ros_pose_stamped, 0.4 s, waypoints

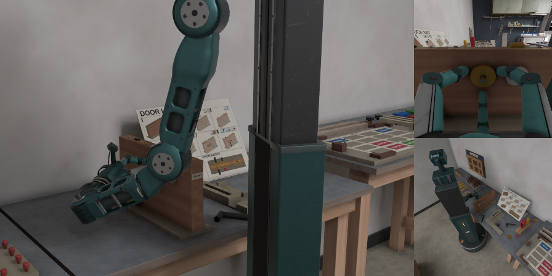R 164 -293 154, -91 -42 1, -37 78 -50, 62, tips 0 -40 153, 33 19 152, -33 19 152. Base. Camera 323 1139 592, -21 -95 -23, -98 22 0
pose: {position: {x: 0.1645, y: -0.2927, z: 0.1538}, orientation: {x: -0.031, y: -0.703, z: 0.327, w: 0.630}}
gripper: {position: 0.0617}
thumb: {thumb_x: 0.0000, thumb_y: -0.0404, thumb_z: 0.1527}
index: {index_x: 0.0334, index_y: 0.0193, index_z: 0.1522}
middle: {middle_x: -0.0333, middle_y: 0.0193, middle_z: 0.1525}
base: {forward: 0.0000, left: 0.0000, turn_left: 0.000}

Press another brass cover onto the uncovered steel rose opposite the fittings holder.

pose: {position: {x: 0.2058, y: -0.2912, z: 0.1575}, orientation: {x: -0.042, y: -0.736, z: 0.321, w: 0.594}}
gripper: {position: 0.0604}
thumb: {thumb_x: 0.0000, thumb_y: -0.0384, thumb_z: 0.1527}
index: {index_x: 0.0338, index_y: 0.0193, index_z: 0.1523}
middle: {middle_x: -0.0344, middle_y: 0.0195, middle_z: 0.1525}
base: {forward: 0.0003, left: 0.0000, turn_left: 0.001}
